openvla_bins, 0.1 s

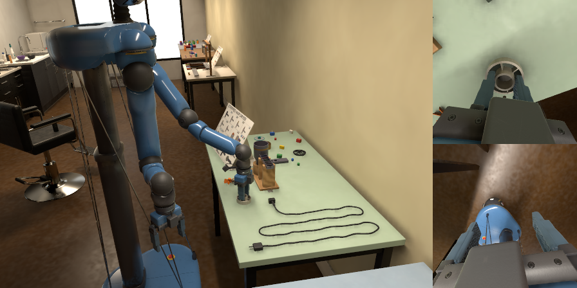R -162 329 1138, 5 92 40, -73 31 -62, 94. L 130 242 1567, 5 91 40, -53 36 -77, 34. Base. Camera 886, -5 -92 -40

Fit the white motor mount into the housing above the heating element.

128 128 128 128 128 128 255 128 127 128 128 128 128 1 128 128 128
